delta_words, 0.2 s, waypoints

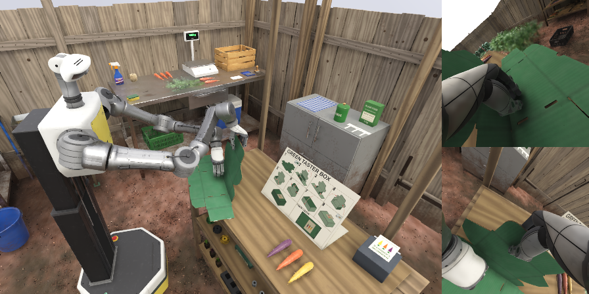R 80 749 1074, -20 97 -16, 93 24 27, 2, tips 17 40 134, 24 59 136, 6 58 134, -12 56 131. L -26 929 1077, 2 99 -12, -18 12 98, 12, tips 16 -37 134, 24 -65 135, 7 -65 135, -12 -66 131. Base. Camera 1822, 0 57 82, 100 0 0

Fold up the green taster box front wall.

R right 0 open 8t500495500i500508500m500507501r500507500 L left 1 down 12 tipaway 0 open 1t500501500i500500500m500500500r500500500
